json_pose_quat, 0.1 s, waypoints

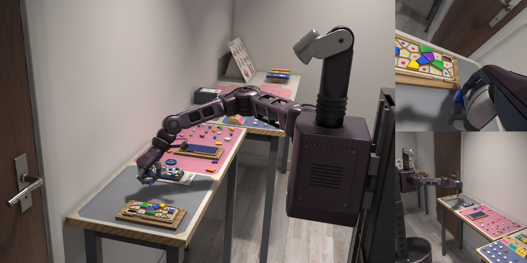R 561 -181 879, 0 0 -100, 57 82 0, 9, tips 14 23 90, 15 53 92, 6 36 60, -8 34 53, -18 33 48. Base. Camera 102 948 1500, 25 -91 -34, -96 -27 3
{"arm": {"position": [0.561, -0.181, 0.879], "rotation": [0.001, 0.298, 0.954, 0.001], "gripper": 0.009, "thumb": [0.014, 0.023, 0.090], "index": [0.015, 0.053, 0.092], "middle": [0.006, 0.036, 0.060], "ring": [-0.008, 0.034, 0.053], "little": [-0.018, 0.033, 0.048]}, "base": [0.000, 0.000, 0.000]}

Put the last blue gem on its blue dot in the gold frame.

{"arm": {"position": [0.563, -0.158, 0.879], "rotation": [0.000, 0.212, 0.977, 0.000], "gripper": 0.008, "thumb": [0.014, 0.024, 0.090], "index": [0.015, 0.052, 0.092], "middle": [0.005, 0.036, 0.060]}}
